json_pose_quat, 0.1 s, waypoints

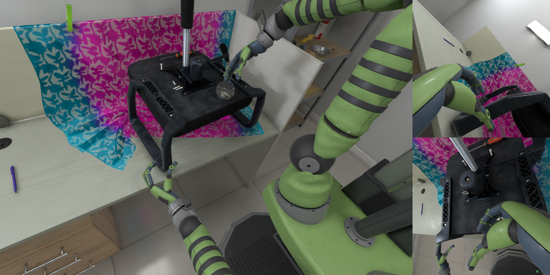R 106 -600 399, 71 44 -55, -3 -77 -64, 60, tips 15 3 145, 24 78 144, 6 78 144. L 418 -515 141, -47 -88 0, -88 47 0, 62, tips 15 -4 146, 23 -80 143, 6 -83 143. Camera 537 -124 785, -39 -52 -76, -87 49 11
{"right": {"position": [0.106, -0.600, 0.399], "rotation": [0.311, -0.869, 0.143, -0.357], "gripper": 0.060, "thumb": [0.015, 0.003, 0.145], "index": [0.024, 0.078, 0.144], "middle": [0.006, 0.078, 0.144]}, "left": {"position": [0.418, -0.515, 0.141], "rotation": [0.605, 0.365, -0.606, 0.366], "gripper": 0.062, "thumb": [0.015, -0.004, 0.146], "index": [0.023, -0.080, 0.143], "middle": [0.006, -0.083, 0.143]}}

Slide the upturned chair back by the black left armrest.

{"right": {"position": [0.177, -0.578, 0.391], "rotation": [0.315, -0.873, 0.125, -0.352], "index": [0.023, 0.078, 0.144]}, "left": {"position": [0.393, -0.548, 0.140], "rotation": [0.610, 0.358, -0.609, 0.359], "gripper": 0.070, "thumb": [0.015, 0.001, 0.145], "index": [0.023, -0.083, 0.144], "middle": [0.006, -0.083, 0.144]}}
